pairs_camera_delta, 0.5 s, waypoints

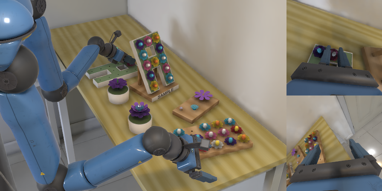R 193 199 1124, 71 36 61, 5 83 -56, 94. L -60 -172 1828, 66 23 71, 58 44 -68, 25. Base. Camera 922, -2 -83 -55

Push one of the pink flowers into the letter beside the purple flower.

R: position x=+0 y=+0 z=+0 | L: position x=-3 y=-19 z=-17 rotation rx=-0.2 ry=+0.4 rz=+0.8 | base forward=+0 left=+0 turn_left=+0.0
